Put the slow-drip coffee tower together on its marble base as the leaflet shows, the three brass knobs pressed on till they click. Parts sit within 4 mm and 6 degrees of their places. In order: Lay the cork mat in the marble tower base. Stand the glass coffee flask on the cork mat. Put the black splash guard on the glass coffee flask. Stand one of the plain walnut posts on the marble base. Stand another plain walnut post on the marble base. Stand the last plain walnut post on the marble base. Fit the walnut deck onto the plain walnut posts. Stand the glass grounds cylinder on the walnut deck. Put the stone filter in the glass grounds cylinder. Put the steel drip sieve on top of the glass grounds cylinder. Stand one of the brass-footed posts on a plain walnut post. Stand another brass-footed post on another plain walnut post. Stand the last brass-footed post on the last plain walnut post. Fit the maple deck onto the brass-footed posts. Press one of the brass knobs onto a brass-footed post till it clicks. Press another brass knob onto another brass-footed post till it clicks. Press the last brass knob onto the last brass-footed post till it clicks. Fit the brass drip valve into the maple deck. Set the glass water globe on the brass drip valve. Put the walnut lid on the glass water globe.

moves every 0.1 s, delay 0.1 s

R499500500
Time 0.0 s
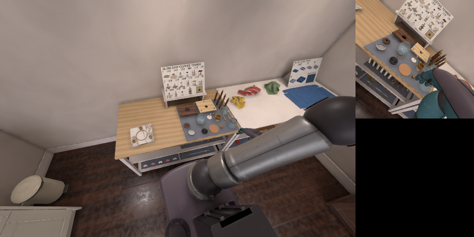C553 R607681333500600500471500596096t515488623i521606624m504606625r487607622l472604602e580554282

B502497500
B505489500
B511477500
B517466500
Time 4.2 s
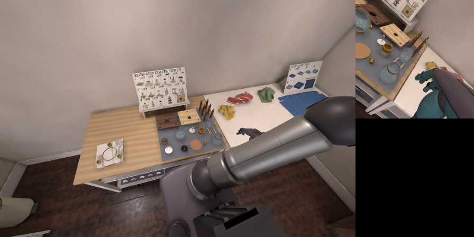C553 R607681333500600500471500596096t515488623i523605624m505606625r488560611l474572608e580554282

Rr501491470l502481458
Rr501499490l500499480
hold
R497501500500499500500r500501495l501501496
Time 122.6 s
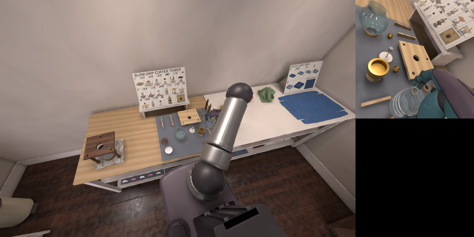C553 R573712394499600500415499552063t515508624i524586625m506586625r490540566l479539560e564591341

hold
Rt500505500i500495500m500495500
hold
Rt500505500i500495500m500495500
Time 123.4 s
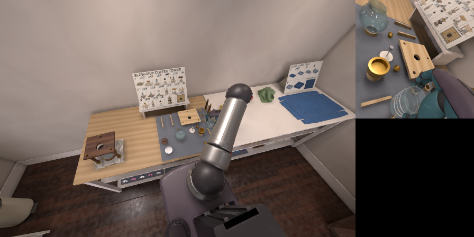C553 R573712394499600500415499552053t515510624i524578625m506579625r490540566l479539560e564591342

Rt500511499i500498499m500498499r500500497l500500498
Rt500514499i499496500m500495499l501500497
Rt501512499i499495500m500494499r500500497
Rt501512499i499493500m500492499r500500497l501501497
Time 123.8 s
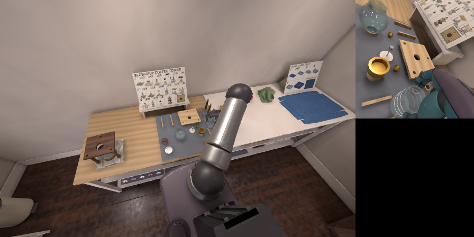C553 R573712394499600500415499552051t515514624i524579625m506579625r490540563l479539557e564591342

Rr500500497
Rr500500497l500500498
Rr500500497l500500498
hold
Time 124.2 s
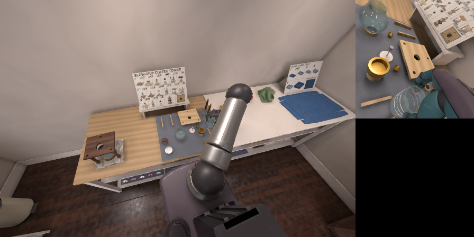C553 R573712394499600500415499552050t515513624i524578626m506579625r490540559l479540554e564591342

R500496499i500495499r500501498l500501498
R499489499
R494478497
R486466494500499499500r500501498l500501499e489469491
R474458490500497499500
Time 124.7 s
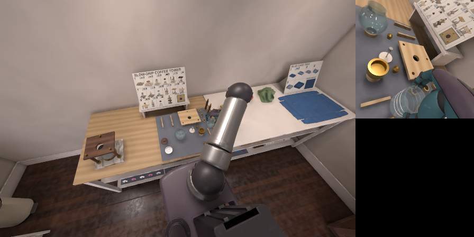C553 R572708394499600500415499552050t515513624i524578625m507579625r490541558l479541552e562586340

R460455486500495500500
R449458483500494500500r499502499l500501499
R443462480500493500500
R439467479500493500500e470461482
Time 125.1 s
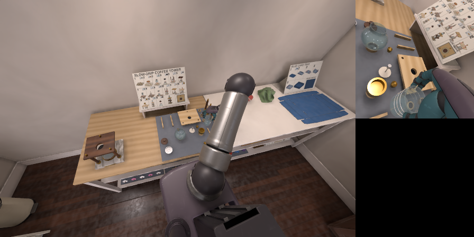C553 R559694390500600501412500548050t515513624i524578625m507579625r490543556l478542551e553571336

R437470478500492500500e471465482
R436473478500492500500e471469482
R435475478500492501500e470472482
R435478478499492501500e471476482
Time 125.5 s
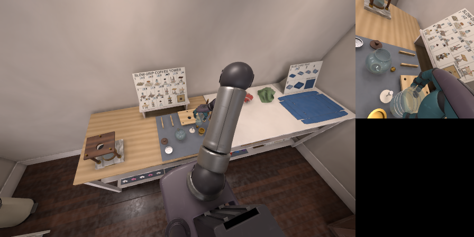C553 R535683384500600501408500539050t515513624i524578625m507579625r490543556l478542551e543559330

R434480477499492500500e472478482
R434481477500492500500
R434482477500492500500
R434483477500492501500
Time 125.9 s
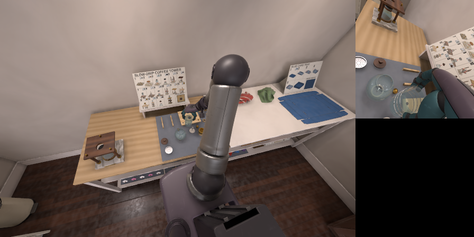C553 R516678378500600501405500531050t515513624i524578625m507579625r490543556l478542551e534552324

R433484477500492501500
R433485477500492501500
R433486477500492500500
R433487477500492500500e477493488
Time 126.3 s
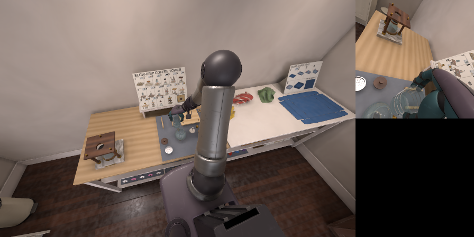C553 R493673371500600500402500522050t515513624i524578625m507579625r490543556l478542551e524548319

R434488477500492500500e478495489
R434488477500492501500e478497491
R433488477500492501500e476498492
R433489477500492501500e474500494
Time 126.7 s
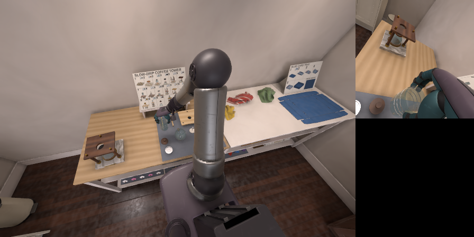C553 R471669365500600500401500513050t515513624i524578625m507579625r490543556l478542551e517546316

R433490477500491500500e473502495
R433491477501492500500e472503496
R433491477501492501500
R433492477500492501500
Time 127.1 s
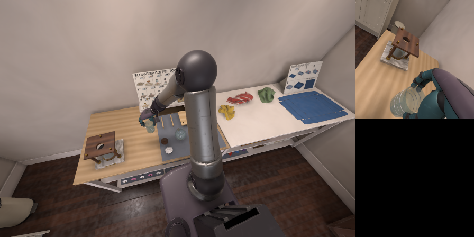C553 R445666357500600501400500502050t515513624i524578625m507579625r490543556l478542551e507547314

R434493477500492501500
R433494477500492500500
R433494477500492500500
R433494477500492501500e463515496
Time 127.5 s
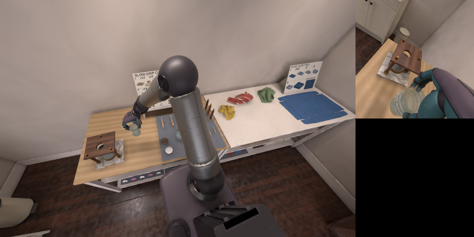C553 R424664352500600500400500494050t515513624i524578625m507579625r490543556l478542551e495550313

R434495477501492501500e463518496
R434496477501492501500e462520495
R433498477501491501500e459524494
R433500477500491501500t502512498e457527493
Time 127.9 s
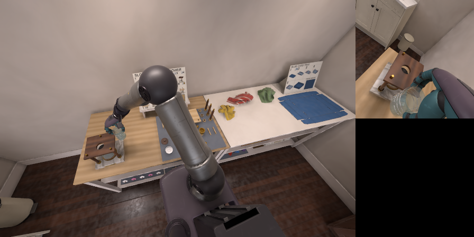C553 R399663344500600501402500483050t515513624i524578625m507579625r490543556l478542551e482557312

R433502477500492501500e456531493
R438505478500493500500e458534493
R445508480501493500500e462535494
R458511484
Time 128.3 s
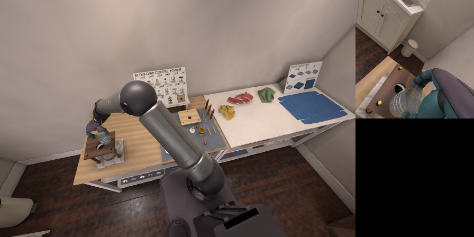C553 R377665338500600500404500474050t517513624i524578625m507578625r490543556l478542551e468567310

R474513490500497501500
R488511495
R497506498500499501500
R500502499
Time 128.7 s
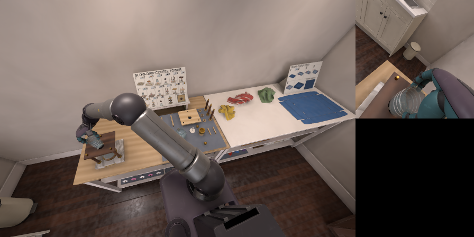C553 R370669336500600500404500471050t517513624i524578625m507578625r490543556l478542551e463574310

Rt500512499
hold
hold
hold
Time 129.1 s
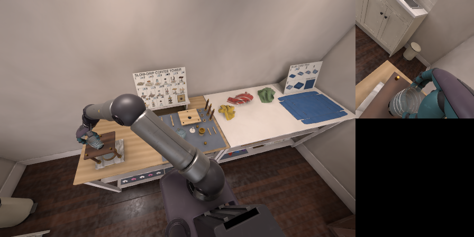C553 R370669336499600501404500471050t516513624i524578625m507578625r490543556l478542551e463574310

hold
R502498499
R503498500
hold
R503498500
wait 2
R501500499t499513499
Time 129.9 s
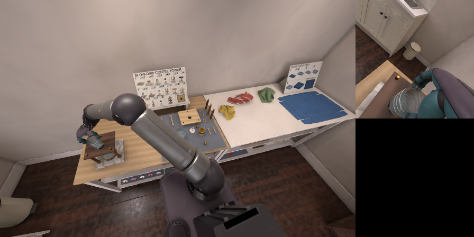C553 R370669336499600501404500471050t516513624i524578625m507578625r490543556l478542551e463573310

R501502499
R501504500
R501505500
R501507500
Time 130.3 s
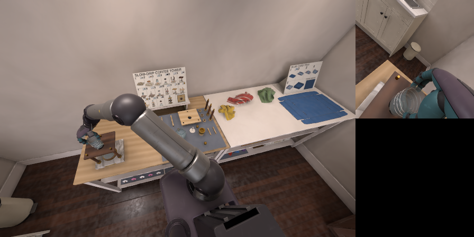C553 R370670336499600501404500471050t515513624i524578625m507578625r490543556l478542551e463574310

R501509499
R502510498501500501500
R503509498
R503505498501501501500
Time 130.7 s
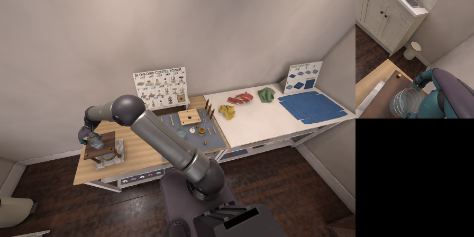C553 R370674336499600501404499471050t515513624i524578625m507578625r490543556l478542551e462576311

hold
hold
hold
R501500499t501509500i499496500m500495499
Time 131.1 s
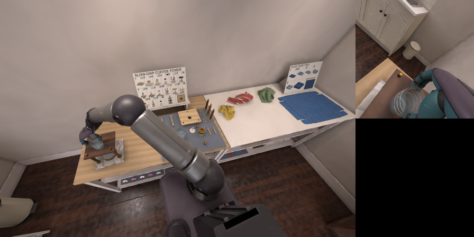C553 R370675336498600502404499471052t515512625i524578625m507579626r490543556l478542551e462575311

Rt500503500i500499500m500498500
Rt500499500i500501500m500501500
Rt500497500i500504500m500503500
Rt500496500i500505500m500505500
Rt500495500i500506500m500507500r500498504l500498503
Rt500498500m500505500l501497505
Rm500502500r500498507l501497505
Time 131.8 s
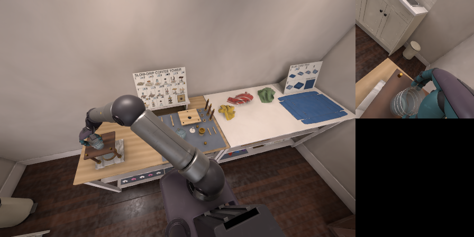C553 R370675336499600502404499471063t515507625i524585625m507586626r490541559l478540553e462576311

Rr500500504l501499504
Rr500500502l500500504
Rr500500502
Rr500500502
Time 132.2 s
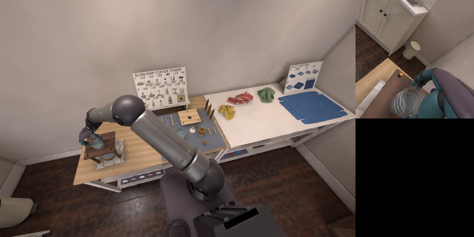C553 R370675336499600502404499471063t515507625i524585625m507586626r490541563l478539558e462576311

R502498499r500500502l501500501
R502494499r500500502
R502489499
R501482499
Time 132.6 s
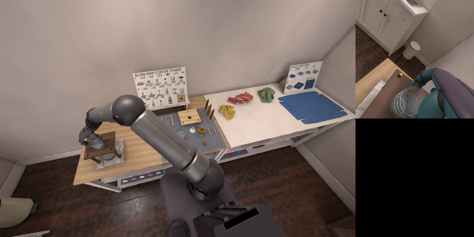C553 R370673336498600502404499471063t515507625i524585625m507586626r490541566l479539560e463575310

R501477499
R501477500e504492497
R501481500
R502489499
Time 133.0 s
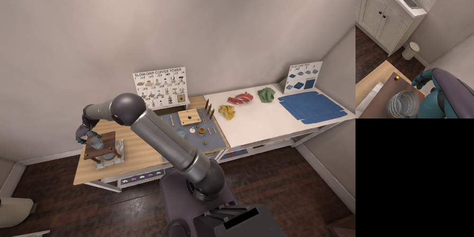C553 R370666336498600502404499471063t515507625i524585625m507586626r490541566l479539560e464572309

hold
hold
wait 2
Rt501498500i499504500m499495498
Rt500492501i496510501m498478489
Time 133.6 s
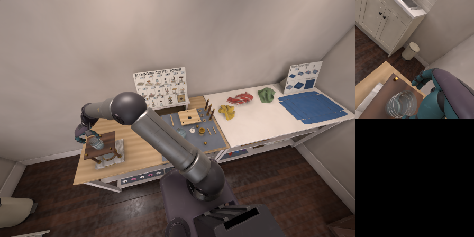C553 R370666336499600502404499471063t515507625i524586625m506585625r490541566l479539560e464571309

Rt500485500i494515500m499465472
Rt500484498i494512499m500467461
Ri495509498m503482464
Rm502494479
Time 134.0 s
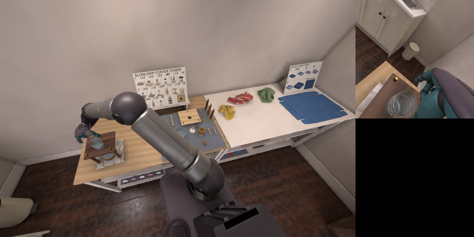C553 R370666336499600502404499471070t515489623i516604624m506544580r490541566l479539560e464571309

Rm500499492
Rt500499500m500500497
hold
hold
hold
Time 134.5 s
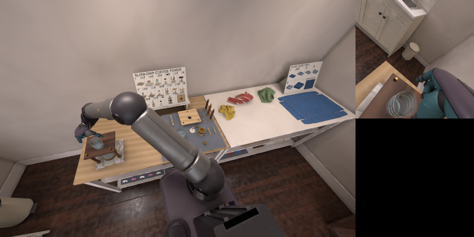C553 R370666336499600502404499471071t515488623i515604624m506544575r490541566l479539560e464571309

R506495501
R514493504500501500500t500505501i499495501
R528492509500502500500t500511501i499488501
R542494513500504500500t500512501i500489500
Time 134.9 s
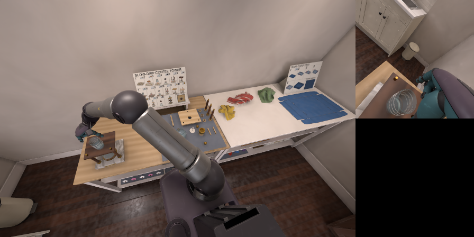C553 R375664337499600502404499473057t515496624i515593626m506544575r490541566l479539560e467568309

R555497517500505500500t500513500i500493499e534473510
R564500520500506500500t500512500i500491499e539473512
R569503521500506500500t500512500i500488500e541476514
R570505522500507500500t500512500i500488500e540479513
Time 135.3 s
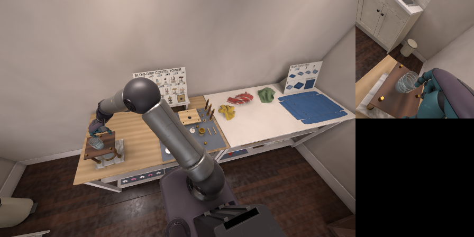C553 R393664343498600502402499479039t515510624i515583625m506544575r490541566l479539560e479559312

R570506521500507499500t500511500i500488500e539482512
R570507521499507499500t500509500i500489500
R570509522499506499500t500508500i500495500
R570510522499506500500t501500500i500497500
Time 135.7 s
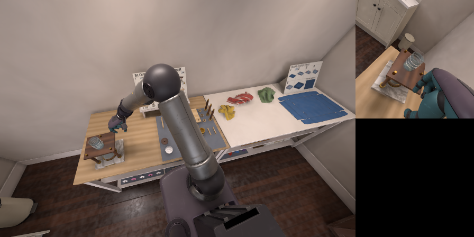C553 R419667350499600501401499487019t515523624i515570625m506544574r490541566l479539560e493553316

R569511522500506500500t501509498i502488497m500500498r500500499l500500499
R569511522500507500500t500503499i500496499m500499500r500499500l500500499e537494512
R569512521500507499500t500513497i501489497m500500498r500500498l500500498e536496512
R569512522500507499500t500501500i500501501m500500501r500500501l500500501
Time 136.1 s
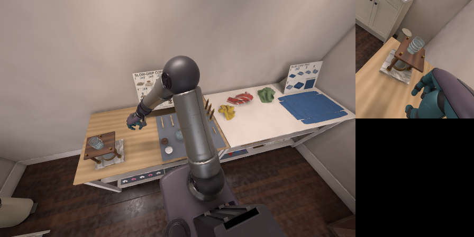C553 R439671356499600502400499494009t515529623i516562624m506543573r490540565l479539559e505551319

R569513521500506499500t501507499i501494499m500500498r500500499l500500499
R569514521499506500500t500494502i499508502m500500501r500500501l500500501
R569515521499506500500r500500501
R569516521499507500500e531507514
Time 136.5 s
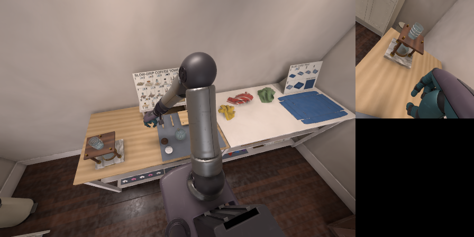C553 R462676363499600501400499501012t515528624i516566625m507544573r490540565l478539559e516551323

R568517522500507500500e531508514
R568518521500507500500e531510515
R567519521500506499500e530513515
R567520521500506499500
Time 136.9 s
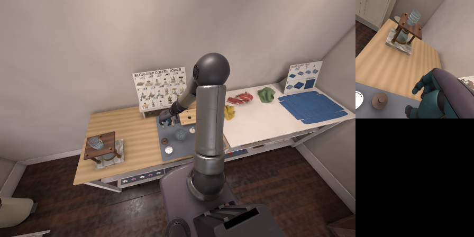C553 R488682370500600501401499510015t515526624i515568625m507544574r490540566l478539559e526554327

R566522521500506499500
R566523521500507500500
R565525520500507500500
R565528520500506500500e531526519
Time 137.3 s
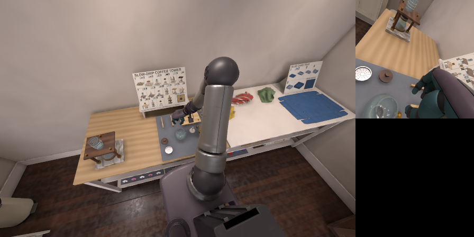C553 R509690377500600501402499518015t515526624i515568625m507544574r490540566l478539559e536560332

R562531519500506500500e532530520
R560535519500505500500e532534520
R551539516500505499500e528537520
R540541512500504499500
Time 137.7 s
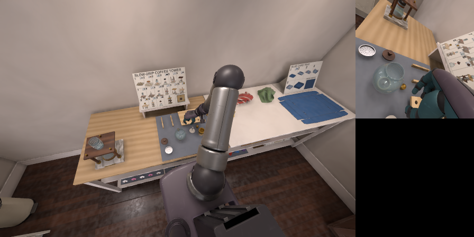C553 R529703382500600500403500524015t515526624i515568625m507544574r490540566l478539559e547571339

R525535507
R513527503
R504515501
R501507499
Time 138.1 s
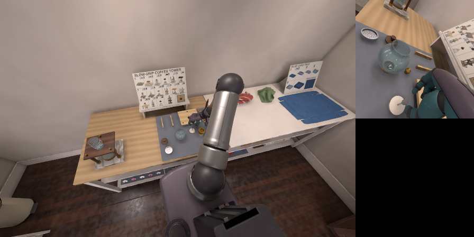C553 R533711384500600500403500525015t515526624i515568625m507544574r490540566l478539559e551580343

hold
hold
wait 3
R498499499
hold
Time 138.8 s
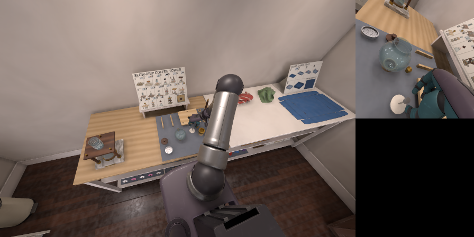C553 R533712384500600500403500525015t515526624i515568625m507544574r490540566l478539559e551581343

hold
hold
hold
R500504499t500503500i500498500
R500508498t500507499i500495499m500500498r500500498l501500498
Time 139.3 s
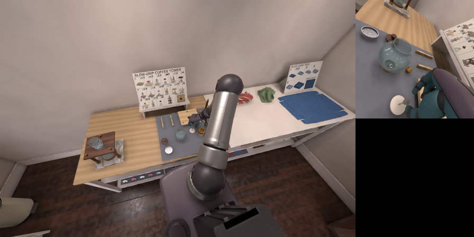C553 R533712384500600500403500525014t515526624i515567625m507544574r490540566l478539559e551581343

R500512498t500503500i500498500m499500500r500500499l501500500
R500512498t500505499i500495499m500500499r500500498l501500499
Rt500498500i500501500m500500502r500500501l500500501
hold
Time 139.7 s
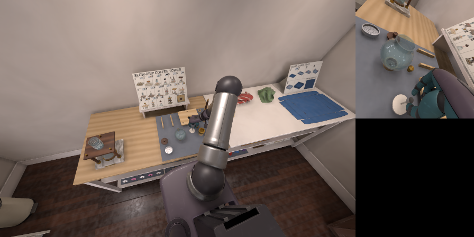C553 R533716383500600500403500525008t515530624i516564625m506543574r490540565l479539559e552584344

hold
R500500499t500503501i500497501
Ri500497500
Rt500505500i500496500
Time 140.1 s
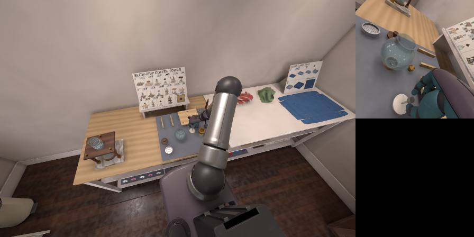C553 R533716383500600500403500525007t515531625i516563626m506543575r490540566l479539559e552584344

Rt499506500i500495500
hold
Rt500503500i501495500
Rt501504499i501496499m500500499
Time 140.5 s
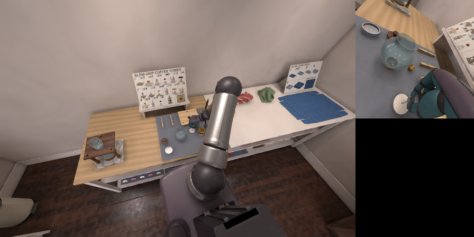C553 R533716383500600500403500525002t515535625i516559626m506544574r490540566l479539559e552584344

Rt501507498i501494498m500500497r500500497l500501498
Rl501500497
Rt501508498i501492498m500500497r500500497l501500497
Rm500500497r500500497l501500498
Rm500500497l500501498
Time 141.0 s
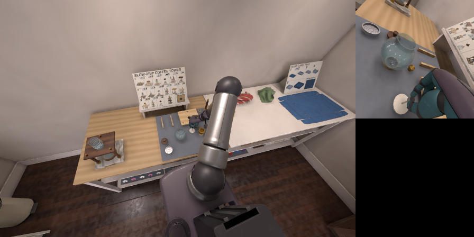C553 R533716383500600500403500525001t515536625i516559626m506544570r490540562l479539556e552584344

hold
Rm500500497r500501498l500501498
hold
R500496499
R500490499
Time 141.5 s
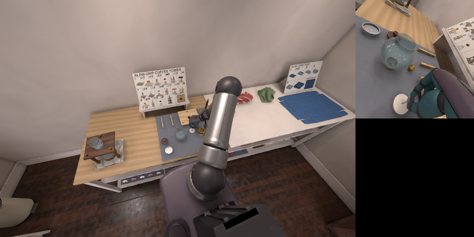C553 R533716383500600500403500525001t515535625i516559626m507544567r490541559l479541554e552584344

R498478499
R496464498e493472487
R490452496500499500500e488462481
R482443493500498500500
